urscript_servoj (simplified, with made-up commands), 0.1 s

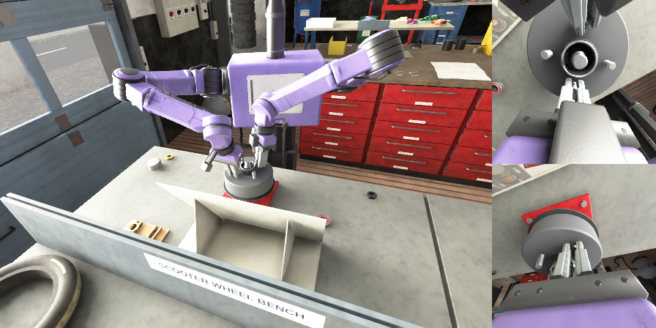R joints 114 54 61 129 -42 -87 -67, 333 -147 128, -27 12 -96, -38 -93 -1, 11. L joints 121 8 68 126 -62 -63 67, 278 -57 128, 6 -13 -99, -88 -47 0, 11. Torso joints 821. Base. Camera 1030 -16 672, -80 -10 -59, -8 99 -7
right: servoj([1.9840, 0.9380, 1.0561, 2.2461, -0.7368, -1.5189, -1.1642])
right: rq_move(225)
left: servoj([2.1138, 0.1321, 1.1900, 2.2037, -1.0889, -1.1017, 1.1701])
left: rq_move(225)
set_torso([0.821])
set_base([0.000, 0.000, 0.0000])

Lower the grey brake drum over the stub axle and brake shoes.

right: servoj([1.9846, 0.9397, 1.0545, 2.2498, -0.7346, -1.5203, -1.1673])
right: rq_move(255)
left: servoj([2.1168, 0.1372, 1.1872, 2.2132, -1.0962, -1.0955, 1.1718])
left: rq_move(255)
set_torso([0.822])
